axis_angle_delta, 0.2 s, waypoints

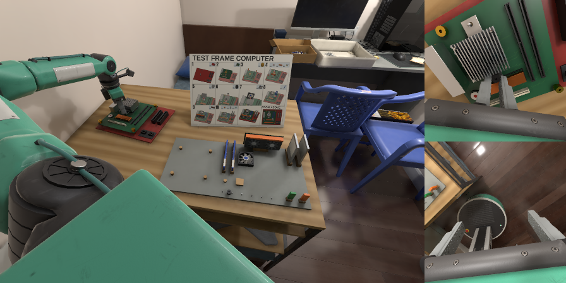R 442 -235 284, 0 0 -100, 0 -100 0, 110. L 369 796 58, 0 0 -100, -23 -97 0, 14. Base. Head 40 47. Camera 115 53 574, 52 44 -73, 64 -77 0

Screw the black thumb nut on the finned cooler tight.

right position: 0.0 -0.1 0.0; rotation: 0.65 -0.75 0.10 0.1
left position: -0.1 -0.1 0.1; rotation: 0.00 0.00 1.00 12.5; gripper: 1.7
base: 0.0 0.0 0.0
head: -0.2 0.0
